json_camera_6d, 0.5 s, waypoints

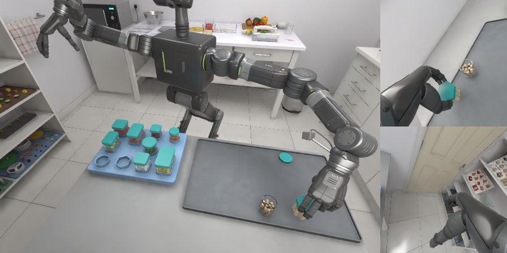R -530 -311 784, 0 76 65, -77 41 -48, 96, tips 15 -12 123, 21 106 124, 4 106 125, -13 107 122, -28 104 102. L 354 234 575, 0 76 65, 66 -49 57, 47, tips 14 -14 124, 23 -76 126, 6 -76 125, -10 -42 56, -22 -42 51. Base. Camera 644, 0 -76 -65
{"right": {"position": [-0.530, -0.311, 0.784], "rotation": [0.635, 0.503, -0.586, -0.773, 0.412, -0.483], "gripper": 0.096, "thumb": [0.015, -0.012, 0.123], "index": [0.021, 0.106, 0.124], "middle": [0.004, 0.106, 0.125], "ring": [-0.013, 0.107, 0.122], "little": [-0.028, 0.104, 0.102]}, "left": {"position": [0.354, 0.234, 0.575], "rotation": [-0.755, -0.427, 0.498, 0.656, -0.492, 0.572], "gripper": 0.047, "thumb": [0.014, -0.014, 0.124], "index": [0.023, -0.076, 0.126], "middle": [0.006, -0.076, 0.125], "ring": [-0.010, -0.042, 0.056], "little": [-0.022, -0.042, 0.051]}, "base": [0.000, 0.000, 0.000]}

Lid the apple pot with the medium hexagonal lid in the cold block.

{"right": {"position": [-0.531, -0.312, 0.786], "rotation": [0.635, 0.501, -0.588, -0.773, 0.411, -0.484], "gripper": 0.096, "thumb": [0.015, -0.012, 0.123], "index": [0.021, 0.106, 0.124], "middle": [0.004, 0.106, 0.125], "ring": [-0.013, 0.107, 0.122], "little": [-0.028, 0.104, 0.102]}, "left": {"position": [0.246, 0.145, 0.548], "rotation": [-0.755, -0.426, 0.499, 0.656, -0.492, 0.573], "gripper": 0.032, "thumb": [0.018, -0.051, 0.114], "index": [0.022, -0.056, 0.121], "middle": [0.005, -0.059, 0.120], "ring": [-0.010, -0.043, 0.056], "little": [-0.021, -0.041, 0.051]}, "base": [0.000, 0.000, 0.000]}
